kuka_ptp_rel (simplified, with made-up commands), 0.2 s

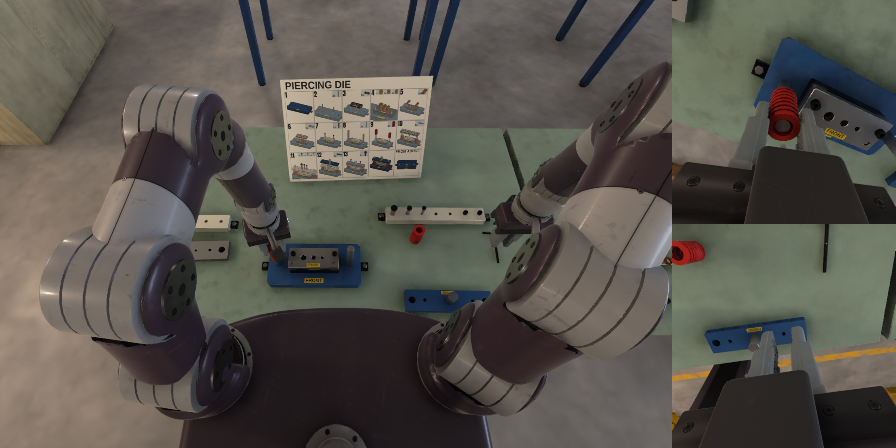R joints 34 16 36 105 0 22 -35, 333 -375 1057, 1 0 -100, 0 -100 0, 17. L joints -8 16 54 98 -1 13 23, 354 147 985, -1 1 -100, 24 -97 -1, 31. Torso joints 869. Base. Head -1 61. Camera 8 -2 1727, 48 -1 -88, -1 -100 0

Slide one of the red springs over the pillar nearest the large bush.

R: PTP_REL {A1 0.04, A2 -0.05, A3 0.02, A4 0.05, A5 0.03, A6 -0.03, A7 -0.07}
L: PTP_REL {A1 -0.17, A2 5.14, A3 1.61, A4 -3.60, A5 -0.42, A6 -3.15, A7 0.60}
L: GRIP(0.0)
